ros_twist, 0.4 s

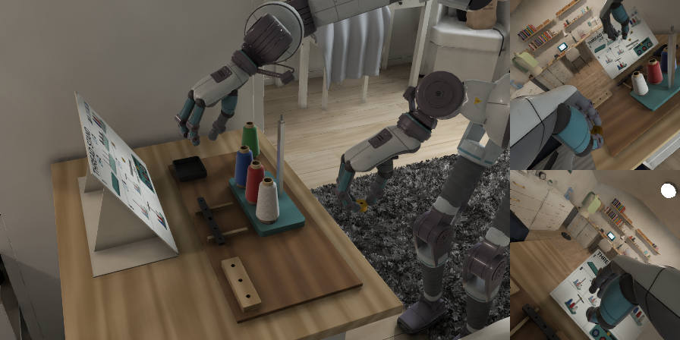R 854 -238 255, 20 -19 -96, 98 -4 21, 28, tips 21 34 153, 34 82 154, 9 83 154. L 689 98 203, 0 0 -100, -93 38 0, 16, tips 22 -39 153, 33 -76 154, 9 -76 154. Camera 1340 646 807, -49 -68 -54, -81 58 0

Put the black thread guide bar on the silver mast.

right_twist: {linear: {x: 0.007, y: 0.000, z: -0.234}, angular: {x: 0.29, y: 0.19, z: -0.24}}
right_gripper: {position: 0.028}
right_thumb: {thumb_x: 0.000, thumb_y: 0.000, thumb_z: 0.000}
right_index: {index_x: 0.000, index_y: 0.000, index_z: 0.000}
right_middle: {middle_x: 0.000, middle_y: 0.000, middle_z: 0.000}
left_twist: {linear: {x: 0.000, y: 0.000, z: 0.000}, angular: {x: 0.00, y: 0.00, z: 0.00}}
left_gripper: {position: 0.001}
left_thumb: {thumb_x: 0.000, thumb_y: 0.000, thumb_z: 0.000}
left_index: {index_x: 0.000, index_y: 0.000, index_z: 0.000}
left_middle: {middle_x: 0.000, middle_y: 0.000, middle_z: 0.000}
